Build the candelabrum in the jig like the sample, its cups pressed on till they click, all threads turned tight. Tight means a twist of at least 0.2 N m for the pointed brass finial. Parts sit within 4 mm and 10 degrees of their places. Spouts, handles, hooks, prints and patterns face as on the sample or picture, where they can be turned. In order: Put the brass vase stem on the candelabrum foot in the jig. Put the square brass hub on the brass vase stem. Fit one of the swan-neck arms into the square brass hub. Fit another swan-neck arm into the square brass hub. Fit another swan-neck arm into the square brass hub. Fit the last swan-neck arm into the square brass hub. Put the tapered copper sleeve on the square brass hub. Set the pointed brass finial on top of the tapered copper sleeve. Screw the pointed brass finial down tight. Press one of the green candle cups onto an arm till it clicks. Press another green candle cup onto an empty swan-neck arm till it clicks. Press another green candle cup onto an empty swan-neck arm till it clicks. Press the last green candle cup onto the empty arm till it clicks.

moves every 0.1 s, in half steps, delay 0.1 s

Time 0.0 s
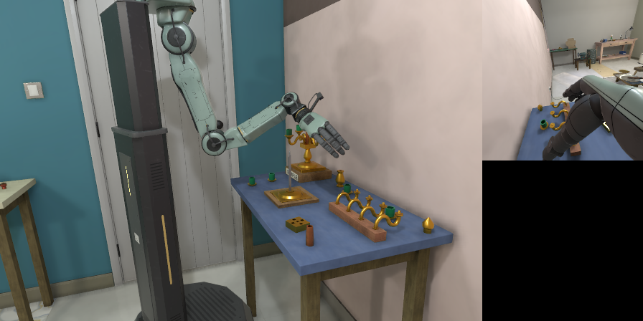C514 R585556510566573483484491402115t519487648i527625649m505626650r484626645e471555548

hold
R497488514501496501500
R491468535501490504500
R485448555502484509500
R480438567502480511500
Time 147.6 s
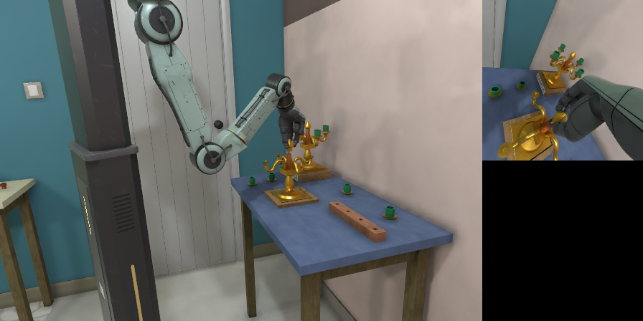C514 R545558540499600503558498582022t520532648i530573650m507573650r487552567e470554483

R500496500
R500492500
hold
hold
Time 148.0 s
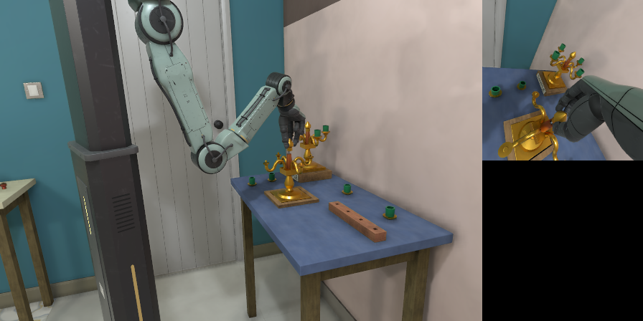C514 R545558540499600502558499582022t520532648i530573650m508574650r487552567e471554483

hold
R500498500
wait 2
R497498500
R494498500
hold
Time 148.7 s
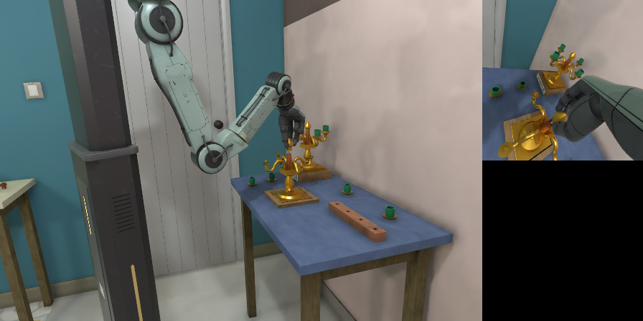C514 R545557540499600503558499582022t520532648i530573650m508574650r487552567e471554483

R500502500
R501504501
R501506501
R501504499
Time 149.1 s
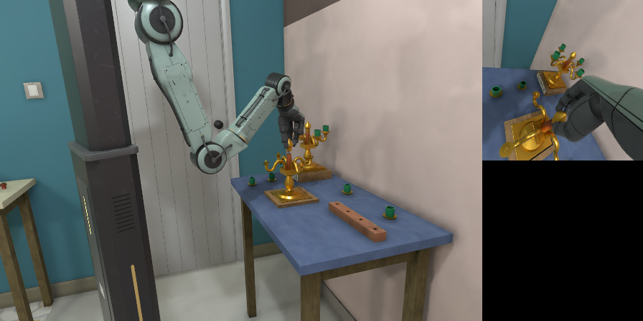C514 R545558540499600503558499582022t520532648i530573650m508574650r487552567e471554483

R502502496
R503500497
R504500502
R504502504
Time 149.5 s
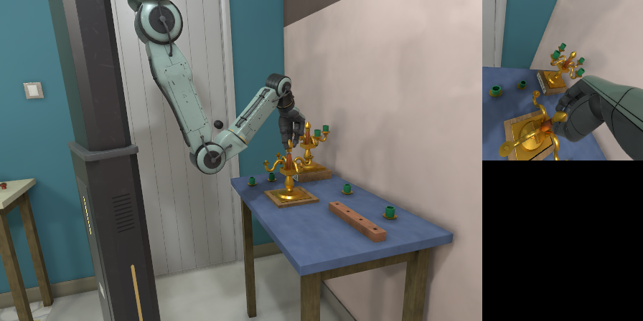C514 R545559540499600503558499582022t520532648i530573650m508574650r487552567e471554483

R500502506
R498502504
R497502503
R496502501
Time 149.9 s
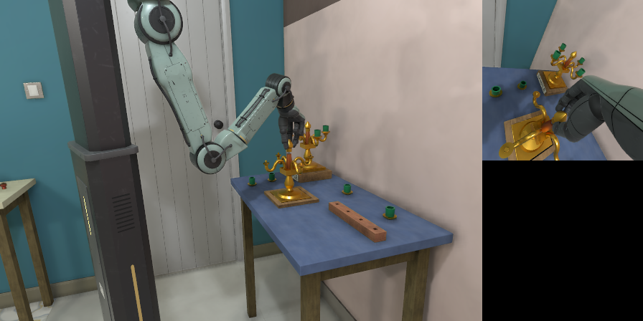C514 R545559540499600502558499582022t520532649i530573650m508573650r487552567e470554483

R497504497
R499502496
R502500496
R503500497
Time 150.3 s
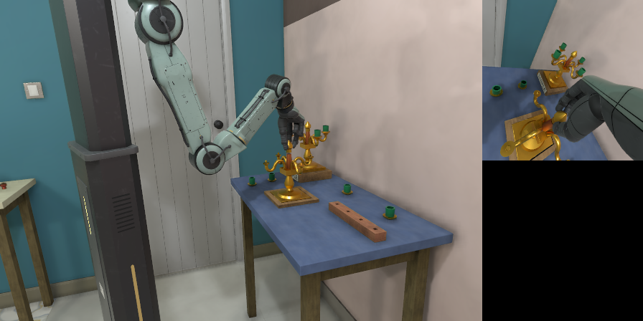C514 R544559540499600503558499582022t519532648i530573650m508574650r487552567e469555483

R503500500
R503500503
R501502501
R500504500
